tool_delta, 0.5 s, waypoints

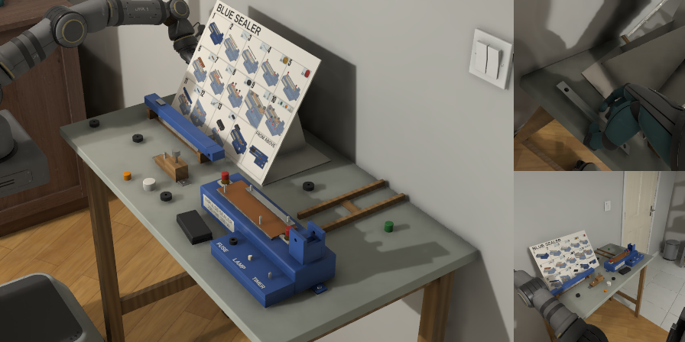R -148 1017 1987, 0 100 0, 56 0 -83, 13, tips 14 21 90, 14 57 91, 5 36 62. Base. Camera 1018, 0 54 84, 100 0 0

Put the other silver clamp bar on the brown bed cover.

R499500507500500500489t501509497i502490496m500500497
